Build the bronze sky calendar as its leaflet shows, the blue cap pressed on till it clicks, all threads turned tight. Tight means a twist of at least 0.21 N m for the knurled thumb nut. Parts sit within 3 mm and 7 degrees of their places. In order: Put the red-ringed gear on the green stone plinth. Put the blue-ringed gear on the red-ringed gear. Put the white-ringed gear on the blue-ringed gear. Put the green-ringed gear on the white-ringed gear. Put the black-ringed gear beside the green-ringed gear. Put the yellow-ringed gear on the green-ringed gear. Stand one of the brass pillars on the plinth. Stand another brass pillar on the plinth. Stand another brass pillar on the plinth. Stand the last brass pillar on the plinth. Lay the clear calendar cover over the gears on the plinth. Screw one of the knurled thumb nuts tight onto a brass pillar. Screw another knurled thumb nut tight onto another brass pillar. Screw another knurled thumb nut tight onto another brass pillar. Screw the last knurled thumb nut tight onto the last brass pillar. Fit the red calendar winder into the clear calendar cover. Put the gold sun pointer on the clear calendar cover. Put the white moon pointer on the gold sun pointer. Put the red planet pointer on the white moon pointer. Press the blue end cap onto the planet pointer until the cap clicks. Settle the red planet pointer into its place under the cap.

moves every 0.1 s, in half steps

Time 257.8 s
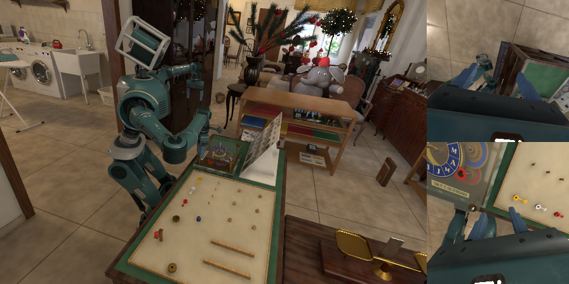C528 R494651487498600500532501405048e473602418 L477621629500600500595500468086e417590670

R485506432500462500500
R485506432500462500500
R484506434498464499500
R484506434498464499500
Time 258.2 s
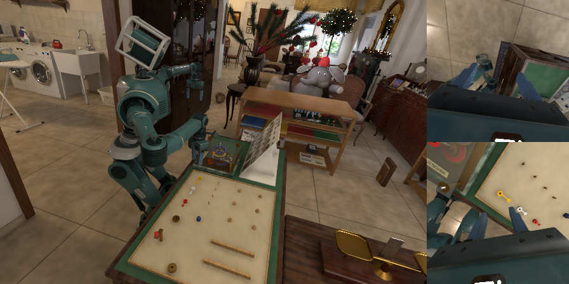C528 R491652472499600500558500418048e457600408 L477621629500600500595500468086e417590670

R485506432498464499500
R485506432500464500500
R485506432500464500500
R485506432498464499500
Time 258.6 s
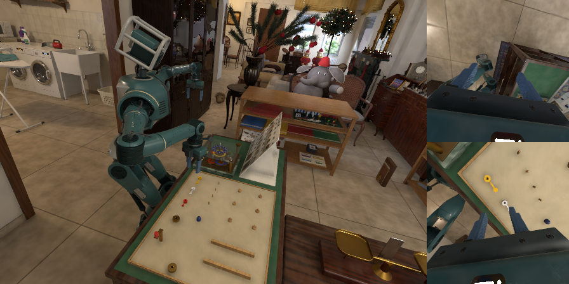C528 R488653457499600500578500437048e440596402 L477621629500600500595500468086e417590670

R483506431498464499500
R483506429500462500500
R484506427500462500500
R483506424498464499500e435484503
